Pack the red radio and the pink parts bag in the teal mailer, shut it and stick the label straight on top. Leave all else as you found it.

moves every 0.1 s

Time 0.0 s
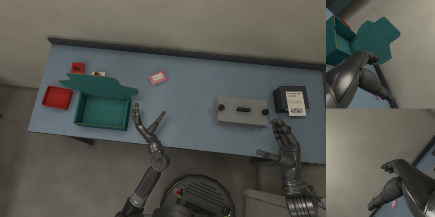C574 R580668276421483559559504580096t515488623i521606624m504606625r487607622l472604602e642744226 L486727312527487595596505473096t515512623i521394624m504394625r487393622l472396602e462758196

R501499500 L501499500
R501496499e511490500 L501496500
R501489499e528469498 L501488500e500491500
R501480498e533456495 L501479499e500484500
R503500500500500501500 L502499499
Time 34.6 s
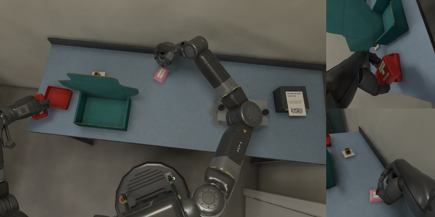C574 R494724365467591473440502580000t517540606i519551608m506544569r490541561l479540555e571695297 L365733316477586545408496461054t516489625i524420625m506418625r490457556l478458551e359708216

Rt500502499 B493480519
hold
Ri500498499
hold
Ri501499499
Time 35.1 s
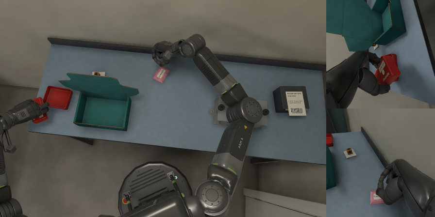C574 R492724366468591473439502579000t517540606i519551608m506544569r490541561l479540555e573694301 L363734314477587544409497459054t516489625i524420625m506418625r490457556l478458551e364708212

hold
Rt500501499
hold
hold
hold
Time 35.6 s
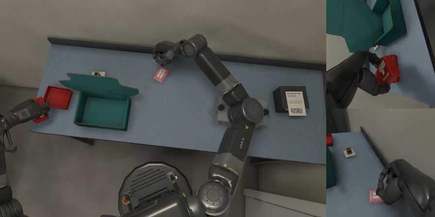C574 R494724366468591473439502579000t517539606i520551607m506544569r490541561l479540555e573695300 L365734314476586544409496459054t516489625i524420625m506418625r490457556l478458551e364708212

hold
R510490476500496500500
R521483455500491500500t500497503i499503502m500500501r500500501 Lt500485498
R529485454500489500500t498484509i497518508m500500503r500500502l500499502
R527496470500489500500t498473511i497527509m500500505r500498503l500498503
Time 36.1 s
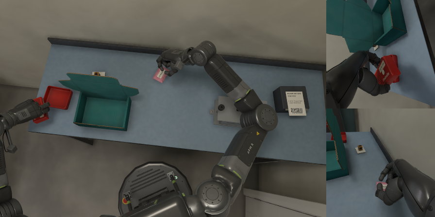C574 R500720353471591470431502573000t517535609i519556611m506544570r490541562l479540556e584693294 L365733314477586544409496459054t516488625i524420625m506418625r490457556l478458551e364708212

R514520497499488500500t496475507i496529507m500500505r500498503l500499504
R498543521499487500500t499484503m500500503r500500502l500500502
R487556532499487500500t499493500r500500502l501500502
R486556531500488500500r500501501
R488549526501490500500r500500501
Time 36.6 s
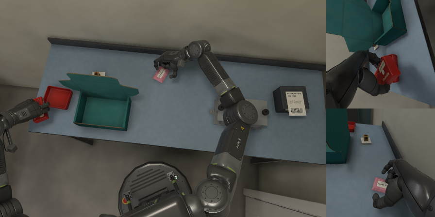C574 R500743362478590463416502555040t514509617i515585618m506544574r491540565l479539560e571701299 L364734314476587544409496459054t516488624i524420625m506418625r490457556l478458551e364708212

R490542522501492500500t501499500
R492534518501494499500
R495521510501496499500
R498507504
hold
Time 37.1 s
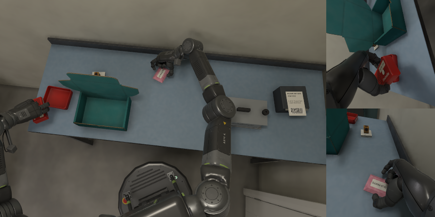C574 R497755368481590462412502548041t515508617i515585618m506544574r491540566l479539560e553704305 L364734314476586544409496459054t516488624i524420625m506418625r490457556l478458551e364708212

hold
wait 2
R501499499
hold
hold
R501499499 Lt499485498
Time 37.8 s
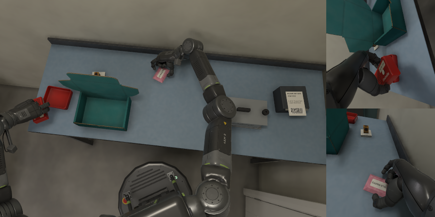C574 R497755368481591462412502548041t515508617i515585618m506544574r491540566l479539560e553704305 L364734314477586544409496459054t516488624i524420625m506418625r490457556l478458551e364708212

R501500499
R501502499
R500504499
R500504499
R500504499
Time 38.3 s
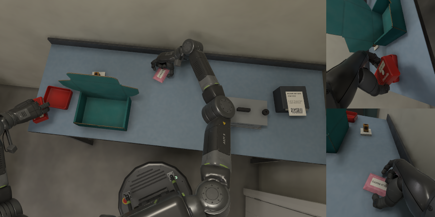C574 R497757369481591462412502548041t515508617i515585618m506544574r491540566l479539560e552704305 L364734314476586544409496459054t514488624i524420625m506418625r490457556l478458551e364708212

R501504499
R501505498
R501504498
R501504499
R501504499 Lt501485499
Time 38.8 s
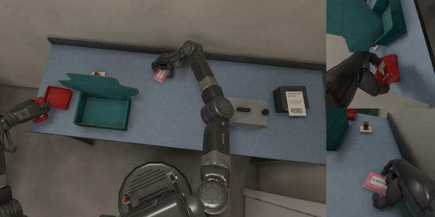C574 R497760369481591462412502548041t515508617i515585618m506544574r491540566l479539560e551705305 L365734314476586544409496459054t514488624i524420625m506418625r490457556l478458551e364708212

R500504499
R500504499
R501499499
R501498498
hold
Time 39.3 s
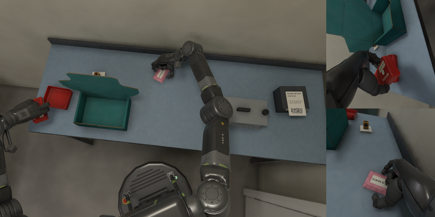C574 R497760369481591462412502548041t515508617i515585618m506544574r491540566l479539560e550706305 L364734314477586544409496459054t515488625i524420625m506418625r490457556l478458551e364708212

hold
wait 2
R500500498
R500502498t500502497i500497496
R500503497t500505493i500495493 Lt502485498
R500503497t500505493i500495493
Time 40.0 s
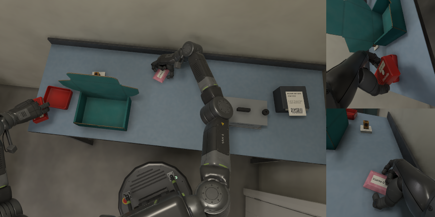C574 R497761368481591462412502548037t515511614i515582614m506544574r491540566l479539560e551706304 L364734314476586544409496459054t515488625i524420625m506418625r490457556l478458551e364708212

R499502497t501505493i501496494
R499501498t501504496i501496497
R500501498t500500501i500499500
R500501498t499502503i500497501m500500499l500500499
Rt499503502i500496500m500500497r500501498l500500498
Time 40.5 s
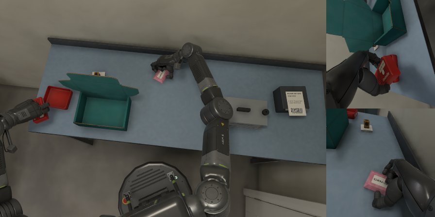C574 R497762368481591462412502548032t516514609i516579609m506544574r491540566l479539560e551707304 L364734314476586544409496459054t516488624i524420625m506418625r490457556l478458551e364708212

R500502498t500504499i501496498r500500497l500500497
Rm500500497
Rm500500497r499500497l500501498
Ri500497500m500500497l500501498
hold
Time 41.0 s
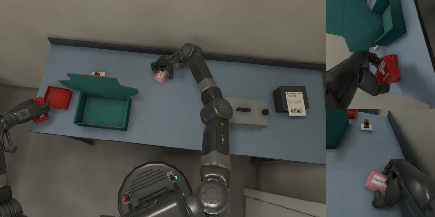C574 R497763368481591462412502548030t516515608i516578608m506544569r490540562l479540556e551707304 L364734314476586544409496459054t516488624i524420625m506418625r490457556l478458551e364708212

hold
R501499498
R501495499
R501487499
R501477498t500504499i501496499m500500499r500501499l500501499
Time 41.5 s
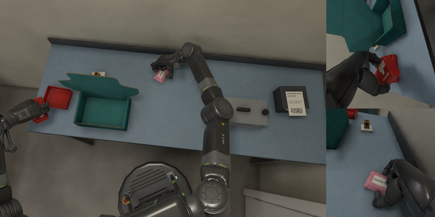C574 R497762367482591462412502548030t516515609i516577608m506544568r490540561l479540555e552707304 L364734314477586544409496459054t516488624i524420625m506418625r490457556l478458551e364708212

R503466494t500505499
R505457488t500506499i501495499m500501498r500501498l500501498
R510449479t500506499m500501498r500501498 Lt500485498
R513445471t501508497i501493497m500501498r500501498l501500498e543485489
R515443467i501492497m500500498r500501498e542481488
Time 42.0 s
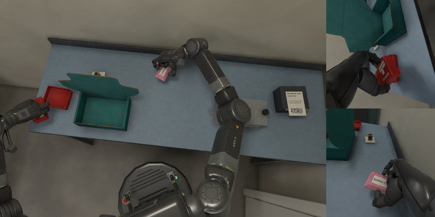C574 R499742362482591463412502548029t516516608i516577608m506545566r490542559l478541553e568702301 L364734314477586544409496459054t516488624i524420625m506418625r490457556l478458551e364708212

R514445467m500500498r500501498l500501498
R509465479t500508498m500500498r500501498
R503486491
Rt500509497i501491498
hold
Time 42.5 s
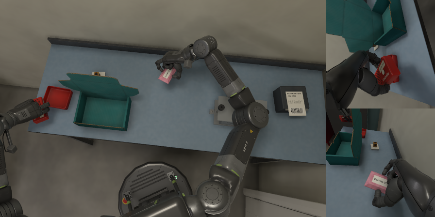C574 R504724351482591462412502548028t516517607i516576607m506545563r490543556l478542551e578696297 L365734314476586544409496459054t516488624i524420625m506418625r490457556l478458551e364708212

hold
B499503498
B495511490
B489523480
B483536470
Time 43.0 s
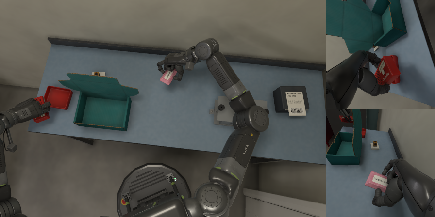C574 R506725348480590462414502550026t517519607i516576608m506545563r490543556l478542551e577696291 L366734315478587545408496462054t516488624i524420625m506418625r490457556l478458551e361708212

B479545463
B477553456
R499498499 B476556454
B475558452
B476555454
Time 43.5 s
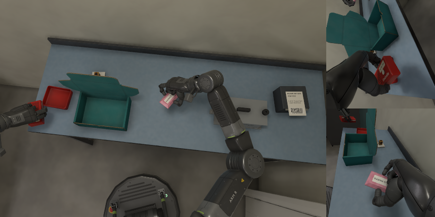C574 R506724320475591466423502564026t517519607i516576608m506545563r490543556l478542551e568696254 L362734310485586548403496477054t516488624i524420625m506418625r490457556l478458551e343708210

B479550458
B482541465
B485532473
Lt499485499i500509499 B490520482
B496508492
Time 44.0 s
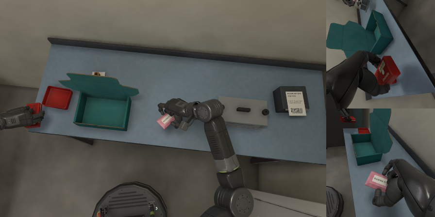C574 R504724300471591470431502573026t517519607i516576608m506545563r490543556l478542551e558696227 L360734308492586550401497489054t515488624i524420625m506418625r490457556l478458551e329708212

hold
hold
hold
hold
Lt502485498
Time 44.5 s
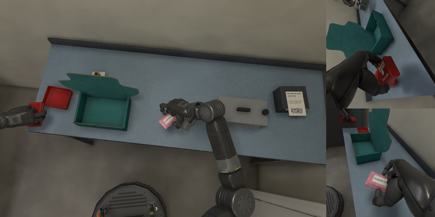C574 R505724301470591470431502573026t517519607i516576608m506545563r490543556l478542551e558696227 L361734309491587549401496489054t514488625i525420625m506418625r490457556l478458551e329708212

Rt499506499i501490497m500500499
hold
hold
hold
hold
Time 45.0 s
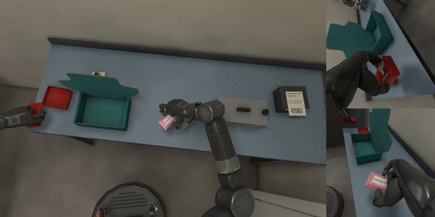C574 R505724301471591470431502573026t516518607i516575608m506545563r490543556l478542551e558696227 L361734308491586549401496489054t515488624i525420625m506419625r490457556l478458551e329708212

L522489502500502500500
L543479505500504500500
L557474507500505500500
L557476508500505500500
L557481508500505500500
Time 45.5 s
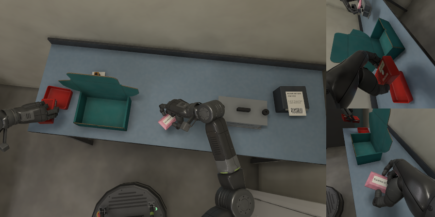C574 R505724301471591470431502573027t516518607i516575608m506545562r490543556l478542551e558696227 L381725311494587550400496496054t515488624i525420625m506419625r490457556l478458551e337706221

L556486507501505500500
L556496507501505500500
L557504507500505499500
L557513507500505499500t502486499i498509499
L555518507500505500500
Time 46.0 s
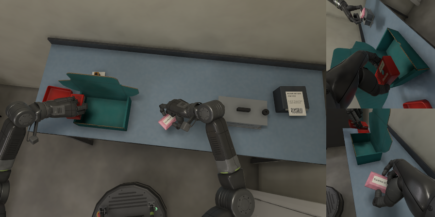C574 R505724301471591470431502573027t516518607i516575608m506545562r490543556l478542551e558696227 L411725316499587550400496505054t515488624i525420625m506419625r490457556l478458551e353706232

L554521507500505500500
Rt501508497i501492497 L550520506501505499500
L531512503501503499500
L510504500
L499498499
